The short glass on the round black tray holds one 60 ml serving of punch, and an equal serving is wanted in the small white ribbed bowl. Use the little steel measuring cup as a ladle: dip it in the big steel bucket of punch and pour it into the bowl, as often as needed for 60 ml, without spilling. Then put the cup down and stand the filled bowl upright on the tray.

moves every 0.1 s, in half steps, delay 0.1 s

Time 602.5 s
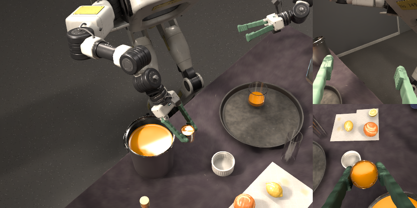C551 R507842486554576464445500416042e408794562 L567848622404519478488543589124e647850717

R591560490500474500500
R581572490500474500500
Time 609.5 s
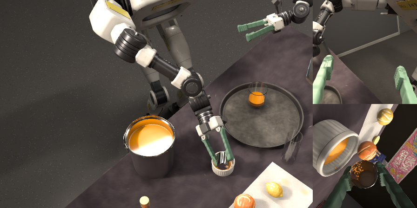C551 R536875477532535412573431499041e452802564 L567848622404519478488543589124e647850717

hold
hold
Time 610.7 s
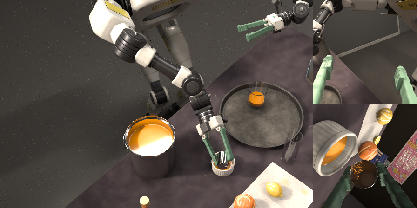C551 R536875477531538413571429494041e451802564 L567848622404519478488543589124e647850717

R497488508527518483500
R495492514527520483500
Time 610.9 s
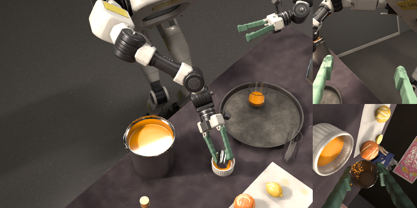C551 R536873478528544415565426483041e451801564 L567848622404519478488543589124e647850717

R492496524527520483500
R489500532527520483500
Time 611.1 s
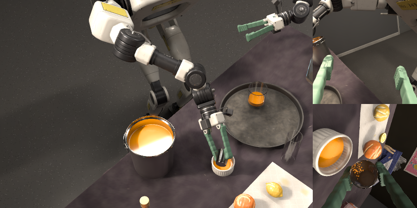C551 R536872479525551418559425471041e451801564 L567848622404519478488543589124e647850717

R486502539527520483500
R486502547526520482500
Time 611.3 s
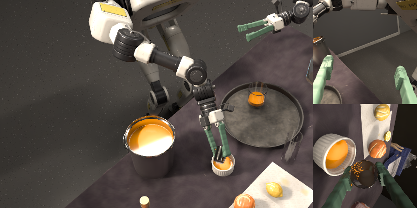C551 R534872483523558422551424459041e450801564 L567848622404519478488543589124e647850717

R485502551526522482500
R484502553527522480500
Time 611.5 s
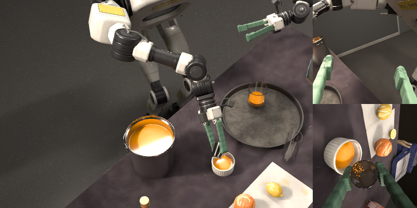C551 R533873488522563426542425449041e448800563 L567848622404519478488543589124e647850717

R484502553525520479500
R486502554524520480500
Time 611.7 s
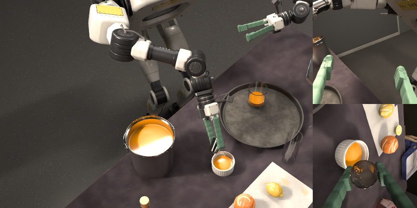C551 R531873494521569430532428439041e446799563 L567848622404519478488543589124e647850717

R486502554524522480500
R487502555524522478500
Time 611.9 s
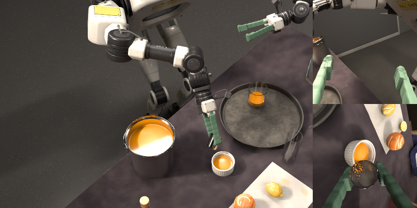C551 R529873500522573435522431431041e444799562 L567848622404519478488543589124e647850717

R487502552524520478500
R485502551522520479500
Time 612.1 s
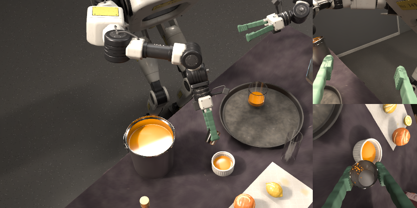C551 R528873506523576439510436424041e441799562 L567848622404519478488543589124e647850717

R484502553521522478500
R486502554521522478500e464498496
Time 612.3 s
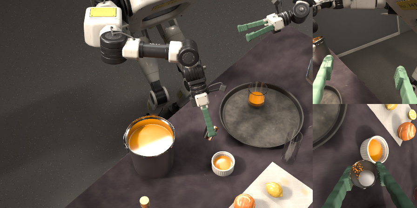C551 R526873511525579444499442419041e437800561 L567848622404519478488543589124e647850717

R487500552522522476500e462494497
R487498552520522475500e463486500
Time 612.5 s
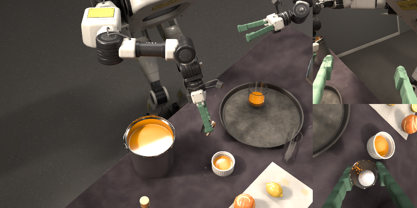C551 R525873517527581447487449415041e434800560 L567848622404519478488543589124e647850717

R486500554519522477500e461492499
R484500553518522476500e462500497
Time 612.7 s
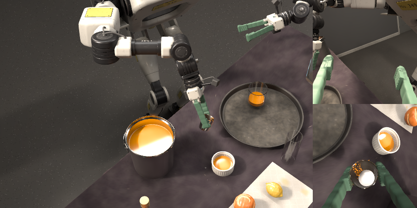C551 R523873523530582451476457413041e430799560 L567847622404519478488543589124e647850717

R485502551518522476500e459510495
R487502552518522476500e461510496
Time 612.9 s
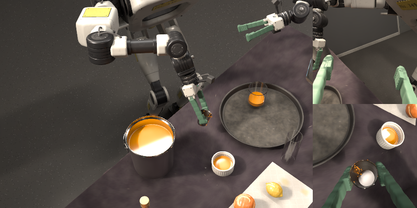C551 R522873528534582453465465413041e425799560 L567848622404519478488543589124e647850717

R487504549516524475500
R488508548516524475500
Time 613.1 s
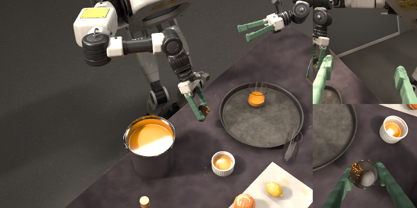C551 R520873534538581455455474415041e421800559 L567848622404519478488543589124e647850717

R490520542516524475500
R493536534513524475500
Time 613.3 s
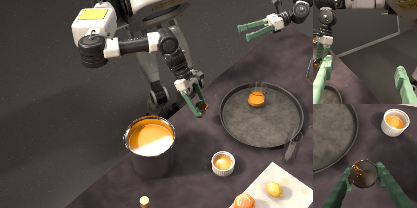C551 R519874539541580456445484418041e418802559 L567848622404519478488543589124e647850717

R494552525511522478500
R496560516508518481500
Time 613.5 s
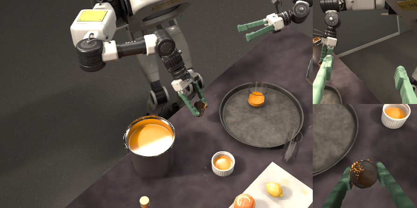C551 R518879542545578456437493423041e415805558 L567848622404519478488543589124e647850717

R497554510505510486500
R499544504
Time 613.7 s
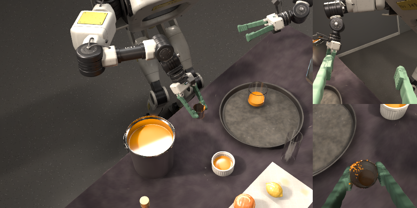C551 R518886544547576455432499427041e414811557 L567848622404519478488543589124e647850717

R499528502
R500518500500500500530
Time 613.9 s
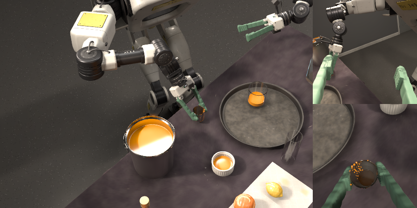C551 R517890544548576455431500427041e413815556 L567848622404519478488543589124e647850717

hold
hold
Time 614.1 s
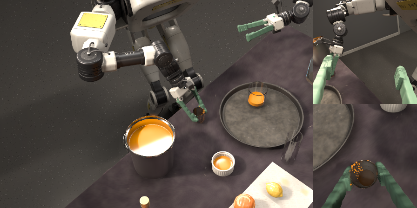C551 R518891544548576455431500427043e412817556 L567848622404519478488543589124e647850717

R500500500
hold
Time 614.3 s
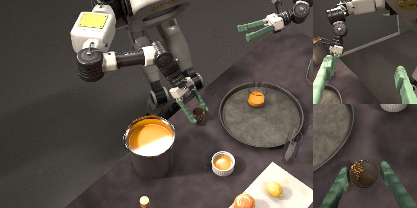C551 R518891544548576455431500427067e412817556 L567848622404519478488543589124e647850717

hold
hold
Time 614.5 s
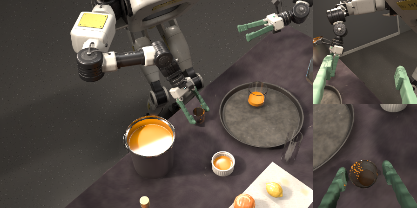C551 R518891544548576455431500427071e412817556 L567848622404519478488543589124e647850717

hold
R500490500
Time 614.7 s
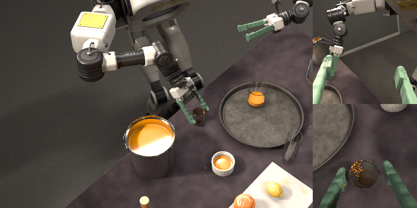C551 R518891544548576455431500427071e412817556 L567848622404519478488543589124e647850717

R500474500
R501454498502502501500
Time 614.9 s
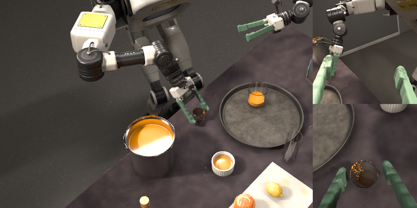C551 R518890544548576455431500427071e412817556 L567848622404519478488543589124e647850717

R501440491503504502540
R508444471505506504540
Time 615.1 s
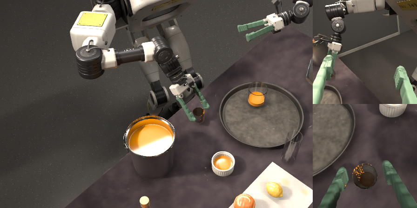C551 R518884544547576455431501428071e413814557 L567848622404519478488543589124e647850717

R515458449505508506540
R522480422507510507540
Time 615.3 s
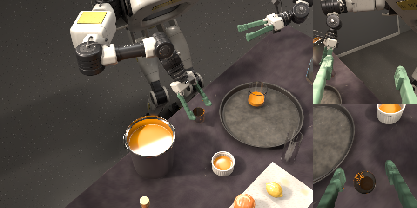C551 R519879540545578456429501430089e414810557 L567847622404519478488543589124e647850717

R527494404508512506528
R529502395508510506500
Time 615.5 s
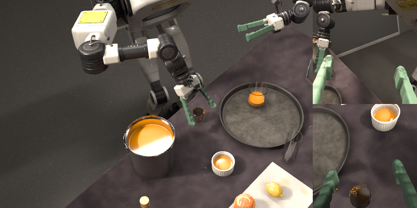C551 R521877531541580456426501432117e417808557 L567848622404519478488543589124e647850717

R530500393505510506500e558494502
R529500395505510506500e567484506
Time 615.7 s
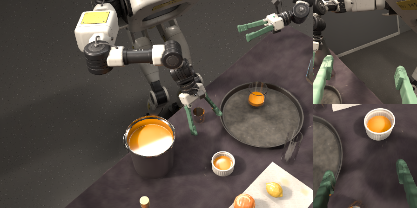C551 R524877520537583458424501435124e422809557 L567848622404519478488543589124e647850717

R528500399505510506500e574470514
R524502409505510504500e582470517
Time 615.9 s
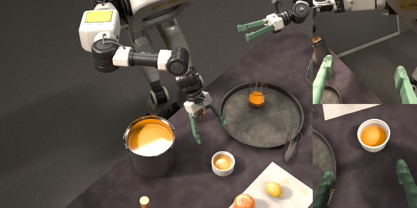C551 R527877509534585459422501438124e429807558 L567847622404519478488543589124e647850717

R522500418504508505500e582474522
R516502433502508504500e578486522
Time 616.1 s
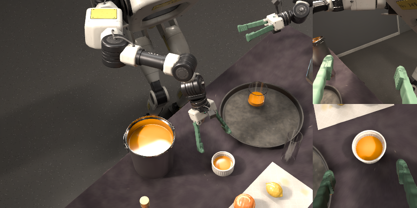C551 R530877499531586460420501441124e438803560 L567848622404519478488543589124e647850717

R513502451500506503500
R508506471
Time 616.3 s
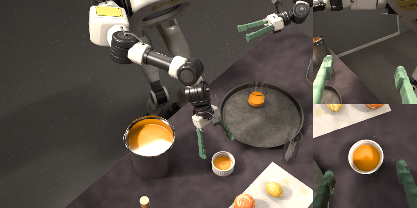C551 R532877493528587461418501443124e447802562 L567848622404519478488543589124e647850717

R502504487
hold
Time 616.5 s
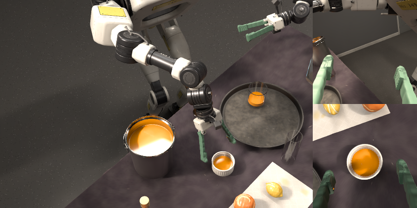C551 R533878490528588461418501443124e451803563 L567848622404519478488543589124e647850717

R500500500500502500500
hold
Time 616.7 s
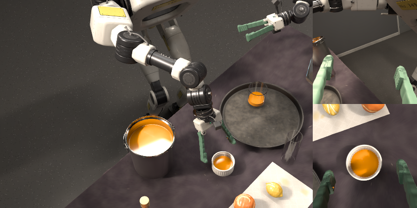C551 R532878490528588460418500443124e451803563 L567847622404519478488543589124e647850717

hold
hold
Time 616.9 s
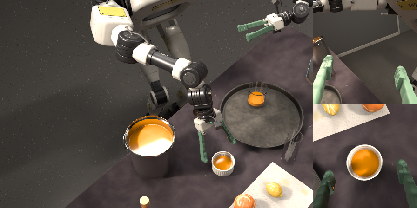C551 R533878490527588461417501444124e452803564 L567848622404519478488543589124e647850717

R502508494
R507520490
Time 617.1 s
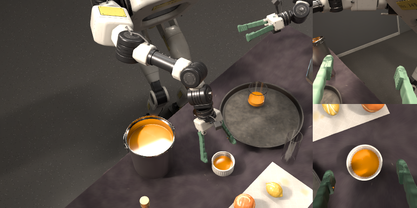C551 R533878490527588461417501444124e452803564 L567848622404519478488543589124e647850717

R513538485
R515550479
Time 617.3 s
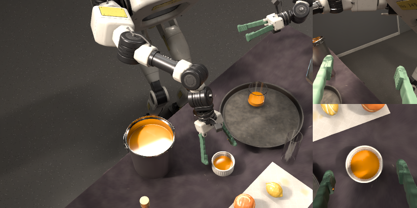C551 R534881489528588461417501444124e453804564 L567848622404519478488543589124e647850717

R515550479
R513540482
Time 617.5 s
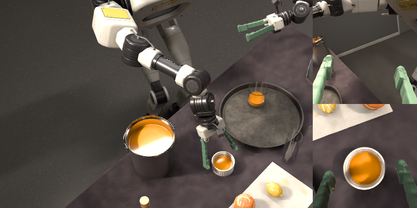C551 R535887486527588461417501444124e457808564 L567848622404519478488543589124e647850717

R509526487
R506518492
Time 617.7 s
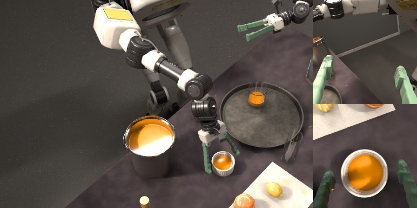C551 R536891485527588461417501444124e461812565 L567848622404519478488543589124e647850717

hold
hold
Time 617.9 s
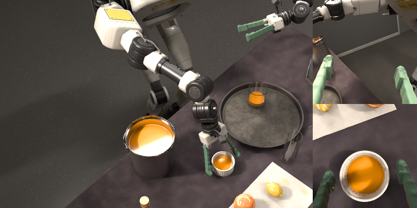C551 R537892484527588461417501444124e463814566 L567848622404519478488543589124e647850717

hold
R500500500500500500460
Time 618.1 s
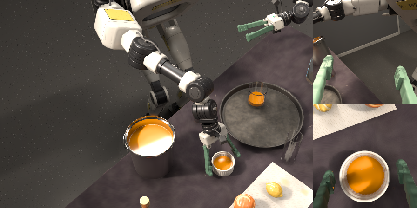C551 R537892484527588461417500444124e463814566 L567848622404519478488543589124e647850717

R500500500500500500460
R500502500500500500460
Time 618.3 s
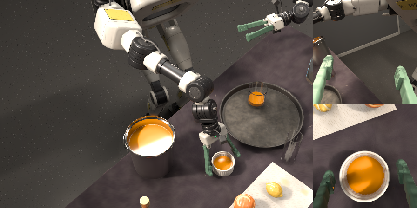C551 R537892484527588461417501444124e463814566 L567848622404519478488543589124e647850717

R500500500500500500460
R500500500500500500469
